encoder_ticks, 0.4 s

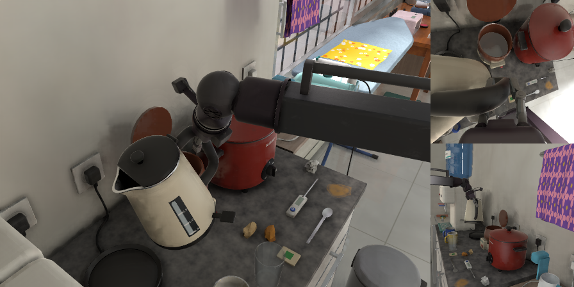R joints 74 190 201 -27 -71 29, 222 -924 330, -32 -43 -84, -95 21 25, 26. Torso joints 855. Camera 705 -536 779, -65 -48 -59, -60 80 0
2894,190,201,1744,1243,2375,26,855

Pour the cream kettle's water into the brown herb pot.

2895,177,188,1616,1134,2425,0,856
